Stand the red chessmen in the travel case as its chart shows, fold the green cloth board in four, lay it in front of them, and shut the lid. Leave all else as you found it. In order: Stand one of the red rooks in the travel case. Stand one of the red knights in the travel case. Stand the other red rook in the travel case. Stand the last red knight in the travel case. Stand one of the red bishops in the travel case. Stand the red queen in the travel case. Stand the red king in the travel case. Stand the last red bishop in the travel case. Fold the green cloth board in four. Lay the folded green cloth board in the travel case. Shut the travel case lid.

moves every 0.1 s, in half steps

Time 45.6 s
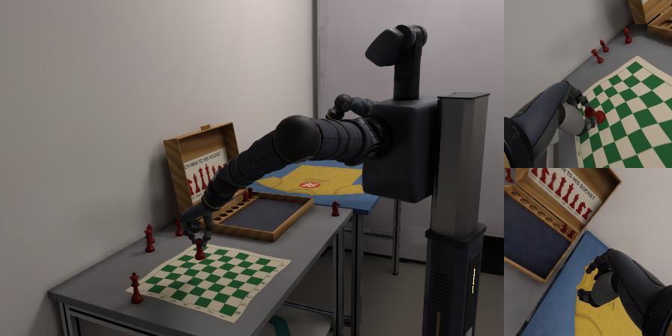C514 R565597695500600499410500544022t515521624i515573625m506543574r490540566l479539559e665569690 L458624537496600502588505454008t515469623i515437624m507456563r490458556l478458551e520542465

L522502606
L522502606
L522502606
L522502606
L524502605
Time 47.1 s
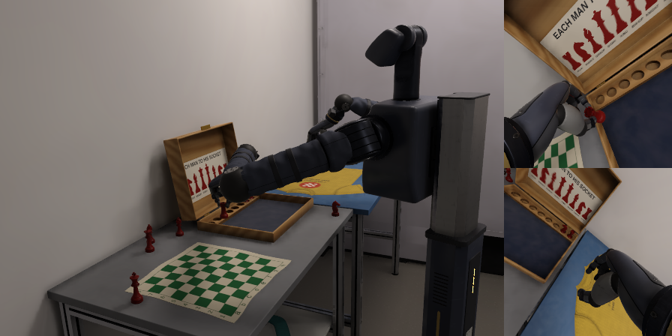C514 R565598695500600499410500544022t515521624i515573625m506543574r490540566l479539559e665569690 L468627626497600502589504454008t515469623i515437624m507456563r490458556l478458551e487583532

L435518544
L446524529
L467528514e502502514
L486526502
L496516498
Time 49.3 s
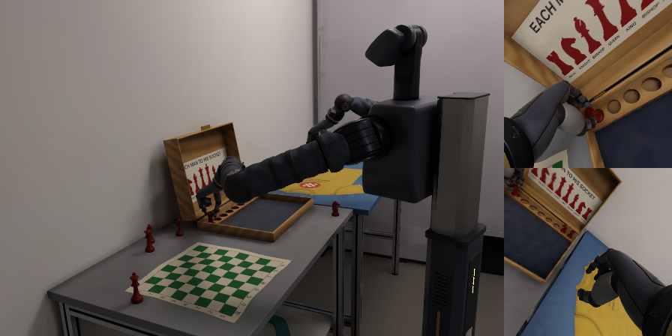C514 R565597695500600499410500544022t515521624i515573625m506543574r490540566l479539559e665569690 L456638633496600502589504454011t515470624i515435625m507455563r490457556l478458551e489586540

Lt500504500i500496500
Lt500507500i500494500m500501505r500502504l501502503
Li500496500m500502507r500501503l500501502
Lm500502507r500502507l501502505
Li500499501m499500506r500501504l500501503
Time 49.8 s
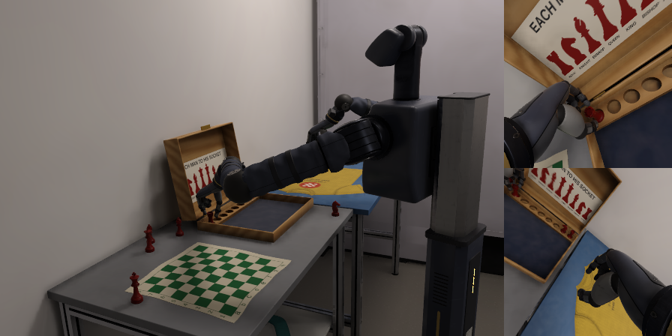C514 R565597695500600499410500544022t515521624i515573625m506543574r490540566l479539559e665569690 L456638633496600502589504454020t515478624i515429625m507457569r490459560l478460554e489586540

L500496500i500500501m499500505r500501506l501501506
L500480500t500496500i500502500m500500503l500500503
L500460500t500500501i499500500r500500503l501500503
L506434498i499500500
L517420493499504499500
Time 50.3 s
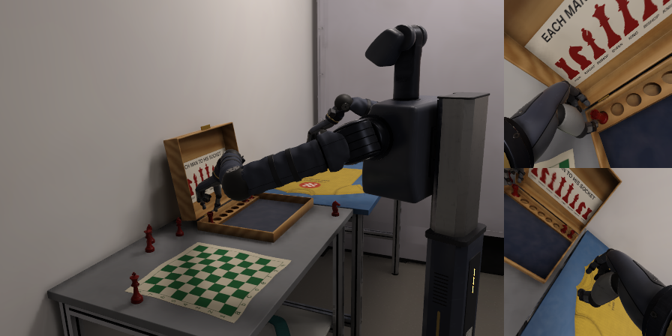C514 R565597695500600499410500544022t515521624i515573625m506543574r490540566l479539559e665569690 L457630633496600503589504454020t515478625i515428625m506457574r490460566l479461560e488583539

L544432477499516499500
L574458463500528500500i500501500e490476444
L592480469500534500500
L601492485501534499500
L605500503500536497500
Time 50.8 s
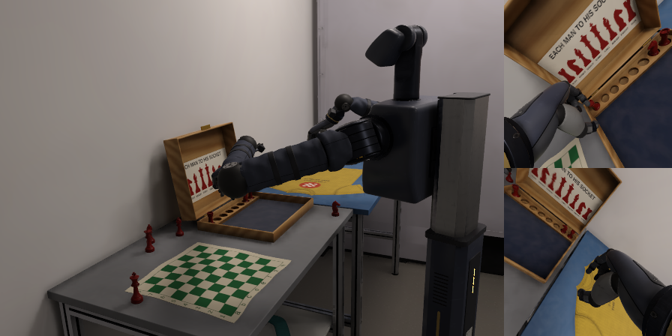C514 R565597695500600499410500544022t515521624i515573625m506543574r490540566l479539559e665569690 L473619627497600503577505437021t515478625i515428625m507457574r490460566l479461560e486579529

L605504516499536499500
L603506523500536500500
L602506524500536500500
L602506524499536499500e504508537
L602506527500536500500e503508540
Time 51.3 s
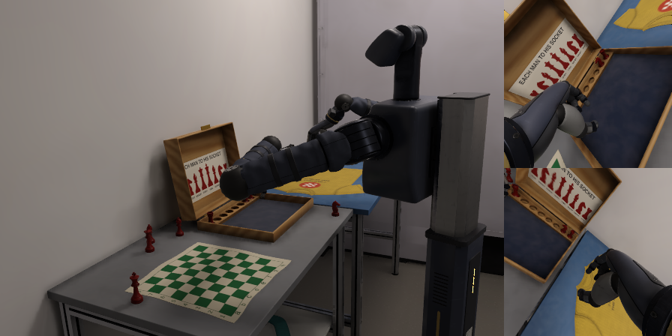C514 R565597695500600499410500544022t515521624i515573625m506543574r490540566l479539559e665569690 L505620633498600504549504413021t515478625i515428625m507457574r490460566l479461560e487582535

L602504527501534499500e507512544
L601504526501534499500e510514547
L602506524500536500500e511512552
L601506526500536500500
L601504526501534499500
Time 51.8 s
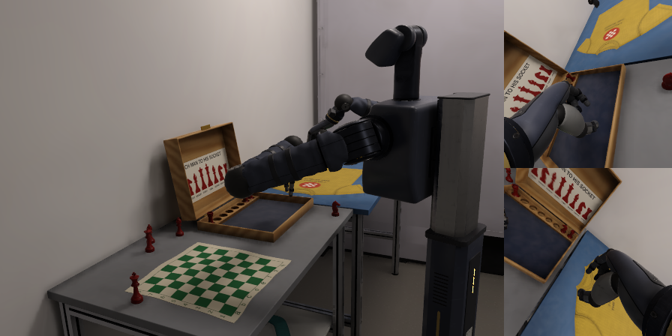C514 R565597695500600499410500544022t515521624i515573625m506543574r490540566l479539559e665569690 L532622640499600505517505402021t515478625i515428625m507457574r490460566l479461560e490585549

L601504526501534499500
L602504524500536500500
L601504526500536500500
L599506527500534500500e530500567
L596506524501532499500
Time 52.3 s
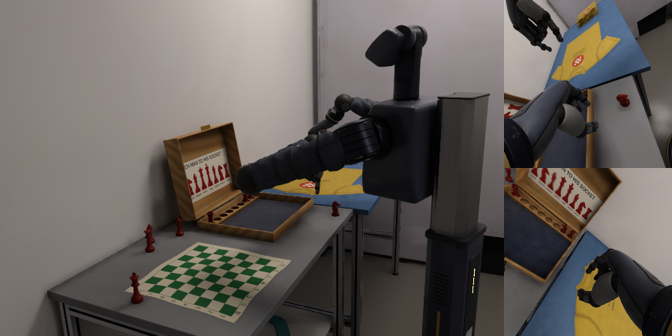C514 R565597695500600499410500544022t515521624i515573625m506543574r490540566l479539559e665569690 L560623648501600505484505401021t515478625i515428625m507457574r490460566l479461560e497588567

L585510521501526499500
L570518515500518500500
L543524510500510500500
L520526504
L504516502
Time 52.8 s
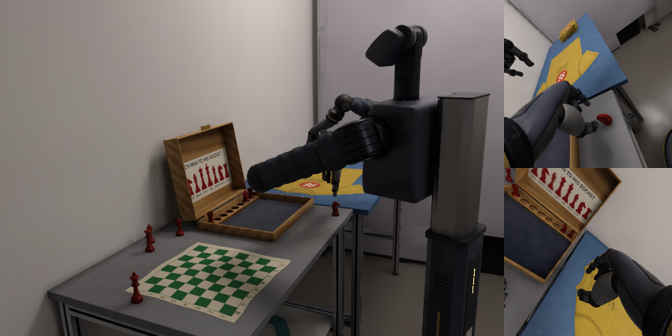C514 R565597695500600499410500544022t515521624i515573625m506543574r490540566l479539559e665569690 L576628652501600505470505405021t515478625i515428625m507457574r490460566l479461560e505591576

hold
hold
hold
L499512499500502500500
L499526499500504500500
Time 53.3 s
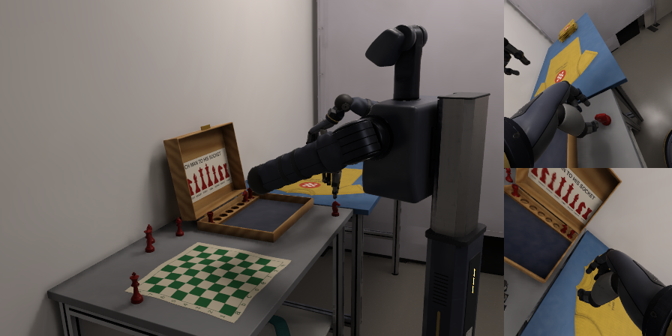C514 R565597695500600499410500544022t515521624i515573625m506543574r490540566l479539559e665569690 L576631652502600505469505405021t515478625i515428625m507457574r490460566l479461560e505592576

L499540499500504500500
L499544499t500496500i500504500
L499538499500502500500t501493499i501505499l500500499
L500526500t500497500i500503500l500501500
L500514500t500499500l500501500
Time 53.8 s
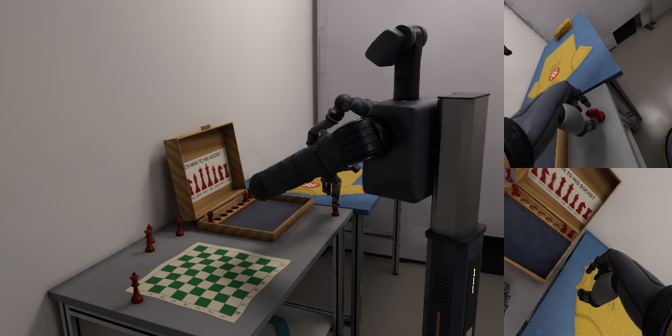C514 R565597695500600499410500544022t515521624i515573625m506543574r490540566l479539559e665569690 L576640652502600505467505406014t515474625i515432625m507457574r490460566l479461560e506597573

Ll500500501
Ll500499500
Lt499495500i500505500
Lt499494500i500506500
Lt500494500i501506500
Lt501494500i501506500
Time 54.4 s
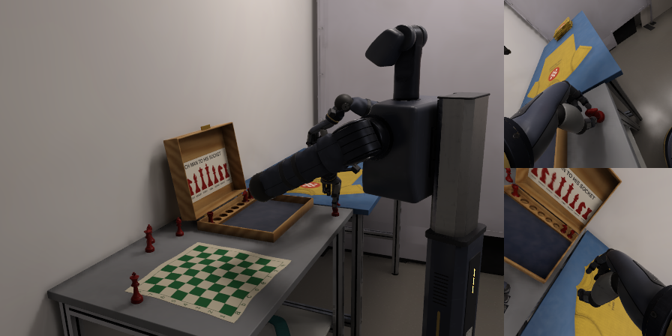C514 R565597695500600499410500544022t515521624i515573625m506543574r490540566l479539559e665569690 L576641652502600505467505406007t515469625i515437626m507457574r490460566l479461560e506597573

Lt500495500i500506500
Lt500495500i500506500
Lt500498499i500503499
Lt501491497i502509497m500500499r500500499l500500499
Lt502484494i503515494m500500497r500500497l500500497
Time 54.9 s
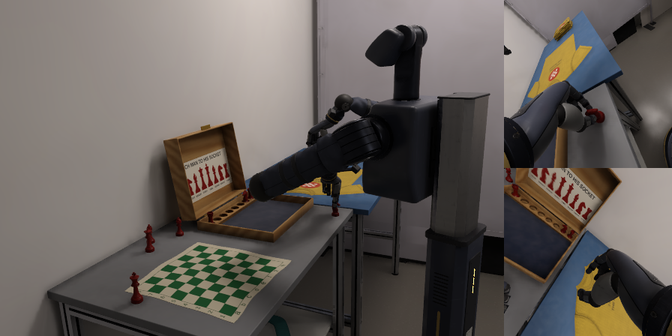C514 R565597695500600499410500544022t515521624i515573625m506543574r490540566l479539559e665569690 L576640652502600505467505406001t515465625i516442626m507457574r490460566l478461559e506597573

Lt502480492i503518492l501500497
Lt502481493m500500497r500500497
Li503519492m500500497r500500497l501499498
Lm500500497l501500498
Lm500500497r500500497l500500498
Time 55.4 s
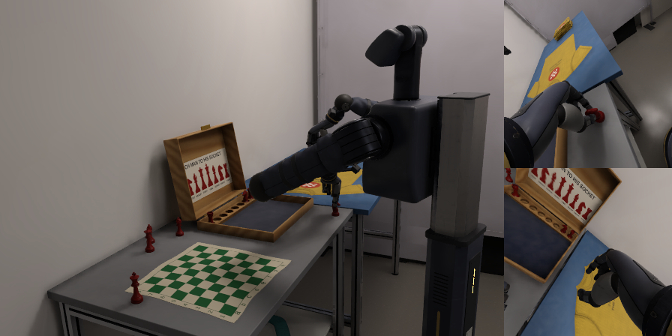C514 R565597695500600499410500544022t515521624i515573625m506543574r490540566l479539559e665569690 L576641652502600505467505406000t515464624i516442625m507457569r490460561l479460555e506597573

Li503518493m500500497l500500498
L500496500m500500497r500499497l500500498
L500482500
L500462500m500500497r500499498l500499498
L493438498501494499500e488468511
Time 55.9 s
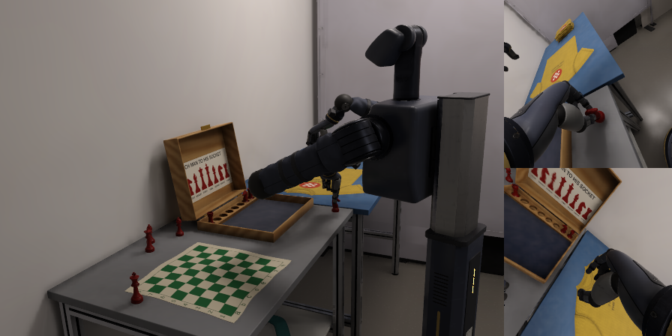C514 R565597695500600499410500544022t515521624i515573625m506543574r490540566l479539559e665569690 L575635652502600505467505406000t515464624i516442625m507456564r490459558l478460552e505595574

L482424495500486500500
L451440490500476500500m500499499r500499499l500499499
L420470485499466499500
L403492482499462499500
L399500480500464500500r499499499
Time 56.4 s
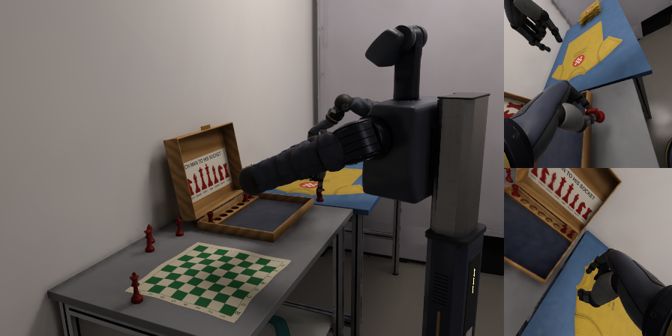C514 R565597695500600499410500544022t515521624i515573625m506543574r490540566l479539559e665569690 L557624648501600505494506400000t515464624i516442625m507455563r490458556l478458551e498590567

L400504481499464501500e469492442
L400504484497462500500
L400502484499462499500
L400504481500462500500
L399504480500464500500
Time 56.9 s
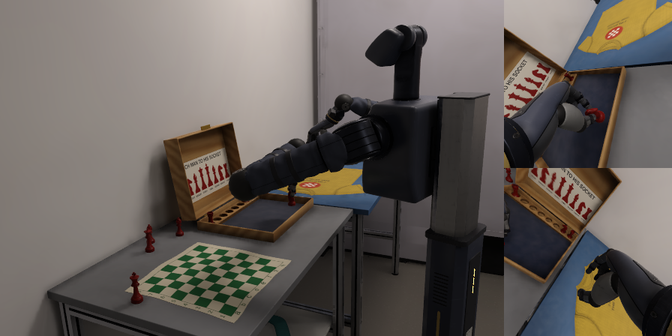C514 R565597695500600499410500544022t515521624i515573625m506543574r490540566l479539559e665569690 L533625644501600505526505404000t515464624i516442625m507455563r490458556l478458551e492589551

L400502481499464501500
L400504481499462501500e487484464
L402502483500462500500e488486465
L399502483500462500500
L400504481499464499500
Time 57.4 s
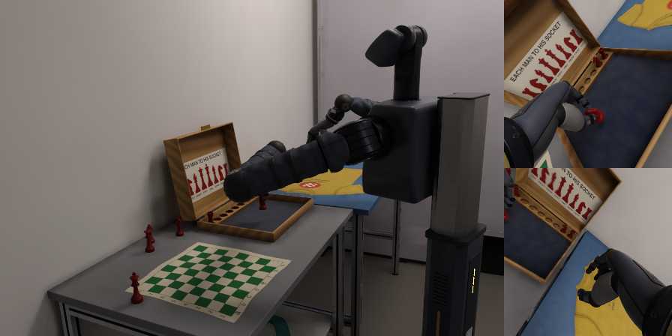C514 R565597695500600499410500544022t515521624i515573625m506543574r490540566l479539559e665569690 L502626638499600504561504421000t515464624i516442625m507455563r490458556l478458551e489586541

L400504484499464499500
L400504490499462501500
L401504500499462501500
L402506510500464500500e499490520
L408508523500468500500
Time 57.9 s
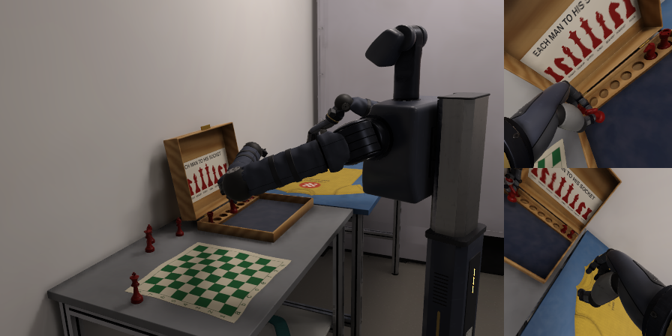C514 R565597695500600499410500544022t515521624i515573625m506543574r490540566l479539559e665569690 L475628637499600503584502446000t515464624i516442625m507455563r490458556l478458551e488585540

L417510533499476501500
L436518533500486503500
L456524526
L477528513501500501500
L491526505
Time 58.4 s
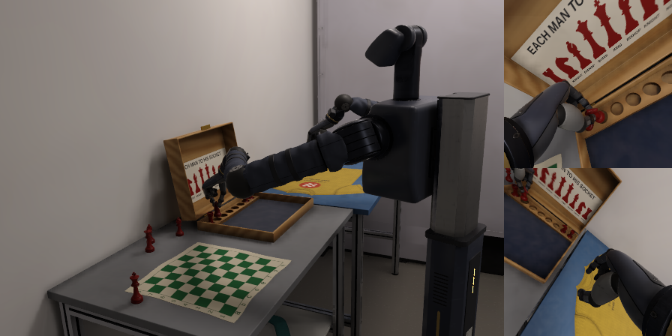C514 R565597695500600499410500544022t515521624i515573625m506543574r490540566l479539559e665569690 L461634643499600503589502454000t515464624i516442625m507455563r490458556l478458551e490586549

hold
L501504501
hold
hold
L500504500
L500508500
